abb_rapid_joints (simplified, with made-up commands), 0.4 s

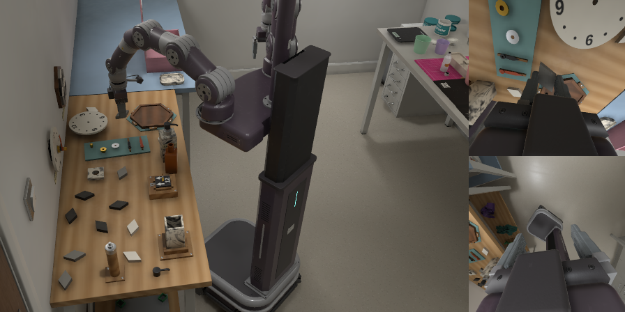R joints 44 4 23 129 0 23 -1, 245 -365 276, 0 0 -100, -68 -73 0, 94. L joints 1 63 13 66 0 38 57, 559 196 112, -1 0 -100, 85 -53 -1, 35. Torso joints 829. Base. Camera -843 1255 1336, 46 -61 -64, -77 -63 5
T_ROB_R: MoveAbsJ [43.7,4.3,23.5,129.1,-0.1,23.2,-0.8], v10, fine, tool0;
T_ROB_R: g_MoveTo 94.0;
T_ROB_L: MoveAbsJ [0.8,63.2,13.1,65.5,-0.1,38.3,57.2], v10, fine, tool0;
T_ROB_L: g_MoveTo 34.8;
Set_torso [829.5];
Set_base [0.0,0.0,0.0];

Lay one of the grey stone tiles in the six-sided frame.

T_ROB_R: MoveAbsJ [43.6,4.3,23.5,129.0,-0.3,23.2,-0.5], v200, fine, tool0;
T_ROB_L: MoveAbsJ [0.9,63.2,13.1,65.6,0.0,38.3,57.1], v300, fine, tool0;
T_ROB_L: g_MoveTo 27.0;
Set_base [6.6,34.7,-11.3];
